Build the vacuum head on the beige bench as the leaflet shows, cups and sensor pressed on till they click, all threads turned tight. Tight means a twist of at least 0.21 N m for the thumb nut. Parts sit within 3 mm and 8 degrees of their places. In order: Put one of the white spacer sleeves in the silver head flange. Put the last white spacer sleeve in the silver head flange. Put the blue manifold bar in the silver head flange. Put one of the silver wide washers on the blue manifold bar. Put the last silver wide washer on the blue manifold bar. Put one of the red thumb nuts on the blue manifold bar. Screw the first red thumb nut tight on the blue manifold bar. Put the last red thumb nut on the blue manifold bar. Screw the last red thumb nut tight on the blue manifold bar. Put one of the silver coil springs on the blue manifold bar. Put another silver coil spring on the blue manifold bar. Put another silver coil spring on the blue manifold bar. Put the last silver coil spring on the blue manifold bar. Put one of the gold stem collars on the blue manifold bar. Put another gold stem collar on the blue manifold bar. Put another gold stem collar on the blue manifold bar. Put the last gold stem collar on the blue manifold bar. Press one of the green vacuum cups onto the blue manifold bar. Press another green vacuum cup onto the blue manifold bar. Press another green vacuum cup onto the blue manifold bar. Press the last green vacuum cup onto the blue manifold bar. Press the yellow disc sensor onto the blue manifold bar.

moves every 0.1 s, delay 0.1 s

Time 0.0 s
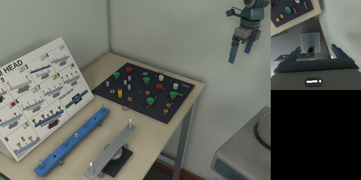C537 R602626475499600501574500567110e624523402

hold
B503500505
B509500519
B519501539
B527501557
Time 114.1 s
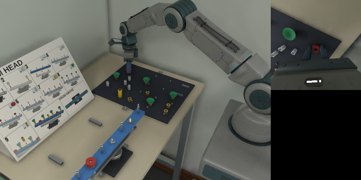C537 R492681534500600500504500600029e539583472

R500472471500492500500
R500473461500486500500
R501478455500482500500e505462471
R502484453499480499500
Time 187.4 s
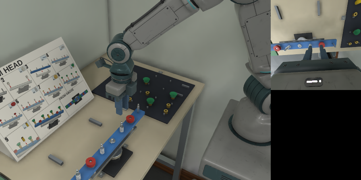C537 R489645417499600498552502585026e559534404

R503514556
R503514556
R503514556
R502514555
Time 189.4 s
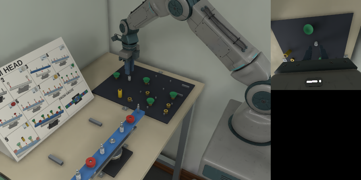C537 R493671515499600499552502585026e538566457

hold
hold
R500504500
R500509500
R500515500
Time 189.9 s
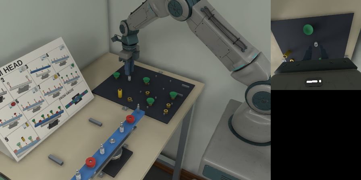C537 R493673515499600499552501585026e538566457

R500516500
R500515500
R500511500
R500507500
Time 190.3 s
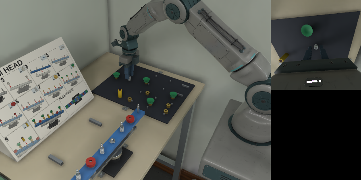C537 R492679515499600499552501585026e536569458

R500503500
R500501500
hold
R500500500501500500474
hold
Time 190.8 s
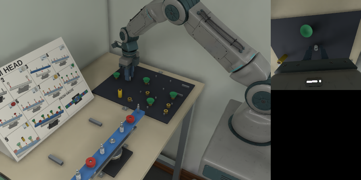C537 R492680515499600499552501585026e536570459

hold
hold
hold
hold
R501495491
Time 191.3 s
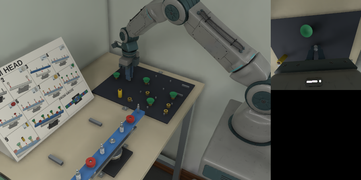C537 R492680515499600500552501585012e536570458

R503490480
R504482464
R505478454
R506474448
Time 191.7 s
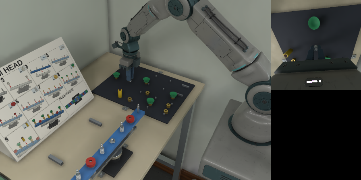C537 R494675505499600500552501585012e537564453

R507474446
R507474446
R506474446
R506474446
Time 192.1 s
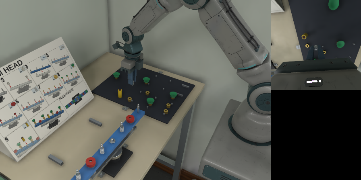C537 R497665484499600500552500585012e542550439

R506474446
R506474446
R506474446
R506474446
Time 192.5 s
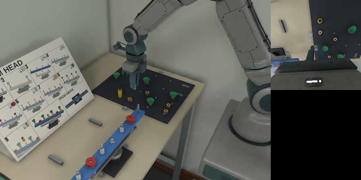C537 R499655462499600500552501585012e551539425

R506474446
R506475448
R505478451500500500500
R504487459
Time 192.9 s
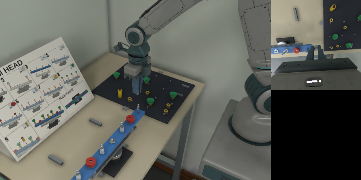C537 R502645441499600500552501585012e563532415

R503497469
R502506483
R501510494
R501508499
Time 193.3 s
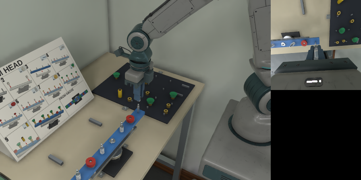C537 R503644430499600500552500585012e569529411

hold
hold
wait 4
R499501500
R499503500
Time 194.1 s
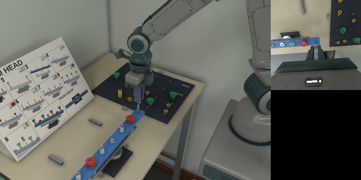C537 R503645430499600500552501585012e567530411

R499505500
R500505500e495502496
R500505500
R500506500
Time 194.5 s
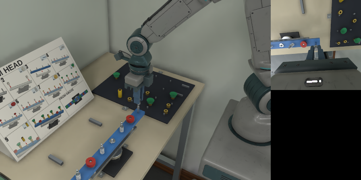C537 R503647430499600500552501585012e566530410

R500506500
R500506500
R500506500
R501506500
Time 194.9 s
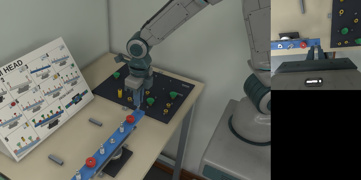C537 R503650430499600500552501585012e564531410

R501506501
R500505501
R500506500
R500506500
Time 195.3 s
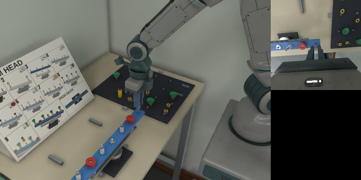C537 R503652430499600500552501585012e563532410

R501506500
R500505500
R500505500
R500506500
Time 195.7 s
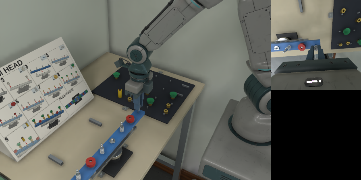C537 R503654430499600500552501585012e561533410

R500506500
R500506500
R500506500
R500506500
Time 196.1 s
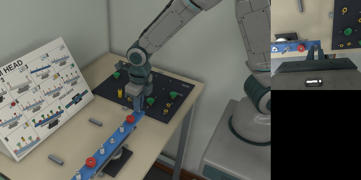C537 R503657430499600500552501585012e559533410

R500504500
hold
hold
R500500500500500500510
hold
